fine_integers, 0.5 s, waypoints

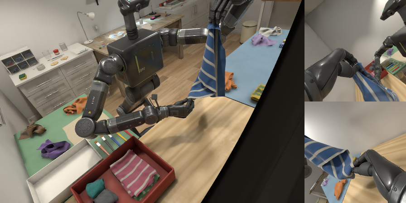R 409 -25 1026, -10 99 -9, 99 10 -1, 0, tips 15 41 126, 26 49 125, 4 49 127, -12 47 122, -27 49 109. L 423 137 1354, -15 -61 -77, 19 75 -63, 0, tips 17 -45 122, 21 -59 126, 4 -57 125, -12 -52 122, -27 -54 109. Base. Camera 841 -564 1619, -63 44 -64, 68 72 -17
40948,-2549,102551,-11990,-13196,-10868,0,1548,4137,12599,2584,4948,12541,405,4948,12662,-1217,4675,12174,-2715,4890,10929,42291,13721,135434,-3506,-28640,10227,0,1685,-4529,12166,2080,-5887,12578,432,-5651,12473,-1238,-5194,12175,-2702,-5398,10939,0,0,0

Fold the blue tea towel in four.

40891,-6316,106265,-12467,-15863,-11229,18,1767,6798,11596,1973,3592,12016,497,4148,12264,-1216,4731,12172,-2706,4948,10928,42283,17281,131316,-1213,-29447,9870,45,1767,-5926,11542,2013,-4622,12126,461,-5186,12221,-1239,-5188,12177,-2709,-5391,10940,-2,-4,0
